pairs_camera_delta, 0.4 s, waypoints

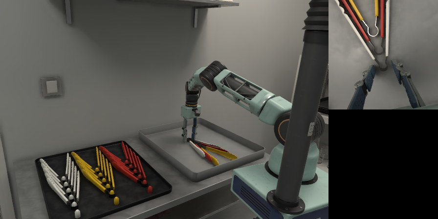R 139 152 1427, -3 95 31, -84 15 -53, 50. Base. Camera 614, 3 -95 -31

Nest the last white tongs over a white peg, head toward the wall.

position x=+0 y=+0 z=+0 grip=-49
